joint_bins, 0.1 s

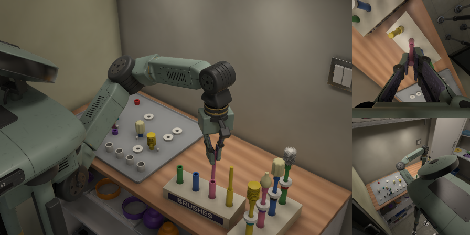R joints -14 118 67 98 57 106 28, 531 -301 205, 0 0 -100, -83 56 0, 8. Torso joints 591. Base. Camera -240 -874 993, 60 56 -57, 67 -74 -2

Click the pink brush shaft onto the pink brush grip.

128 128 128 128 128 128 128 0 128 128 128 128
